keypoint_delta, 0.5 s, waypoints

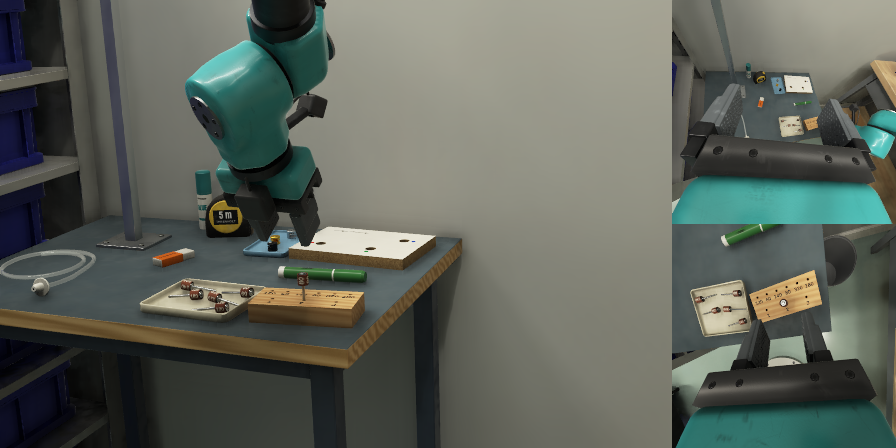R -68 272 1041, 19 84 51, 91 4 -41, 42. L -387 -63 1136, 61 35 72, 78 -8 -62, 94. Camera 400, -1 25 97, 100 5 0

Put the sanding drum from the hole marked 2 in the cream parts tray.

R493528531517504493513499483 L500500500500500500500500501
